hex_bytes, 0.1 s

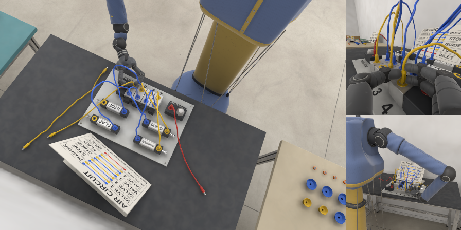R -91 1178 564, 35 8 -93, -94 -1 -35, 5, tips 0 -15 157, 15 11 159, -15 15 160. Base. Camera 1251, 10 94 32, 99 -10 0

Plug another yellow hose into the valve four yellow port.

800800800800800800E4D8007A581A80085B81A80085A81B800800800
